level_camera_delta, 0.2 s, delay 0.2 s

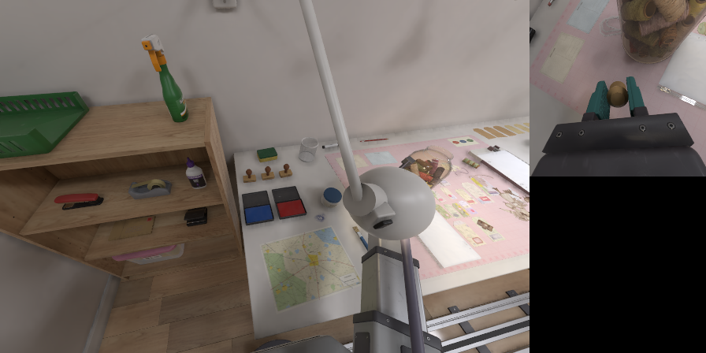R 454 524 433, 54 63 55, 71 0 -70, 28. Base. Camera 618, 0 75 67, 100 0 0

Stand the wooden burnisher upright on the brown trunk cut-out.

R581500438499518500472 B500500500
